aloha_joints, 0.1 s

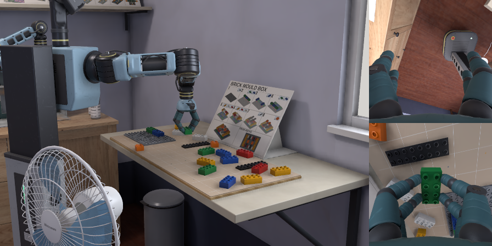R joints 102 63 -117 104 -89 73 77, 458 -308 81, 0 0 -100, -79 61 0, 25, tips 19 -19 130, 19 22 130, -19 21 131, -19 -20 130. L joints 95 104 -64 125 -72 115 -65, 286 420 299, 0 0 -100, 0 -100 0, 112, tips 19 66 131, 19 -66 131, -19 -66 131, -19 66 131. Torso joints 735. Base. Camera -1062 -1314 510, 81 54 -22, 55 -83 -1
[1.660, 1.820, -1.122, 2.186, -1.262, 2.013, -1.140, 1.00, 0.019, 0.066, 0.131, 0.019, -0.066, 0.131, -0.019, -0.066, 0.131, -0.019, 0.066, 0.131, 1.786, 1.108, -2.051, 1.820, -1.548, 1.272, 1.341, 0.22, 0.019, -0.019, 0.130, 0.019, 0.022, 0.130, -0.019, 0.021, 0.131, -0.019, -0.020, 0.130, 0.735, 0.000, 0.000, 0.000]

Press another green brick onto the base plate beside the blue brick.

[1.658, 1.824, -1.126, 2.189, -1.263, 2.008, -1.142, 1.00, 0.019, 0.066, 0.131, 0.019, -0.066, 0.131, -0.019, -0.066, 0.131, -0.019, 0.066, 0.131, 1.751, 0.922, -2.024, 1.845, -1.541, 1.237, 1.414, 0.09, 0.019, 0.005, 0.119, 0.019, -0.015, 0.111, -0.019, -0.016, 0.110, -0.019, 0.015, 0.110, 0.736, 0.000, 0.000, 0.000]
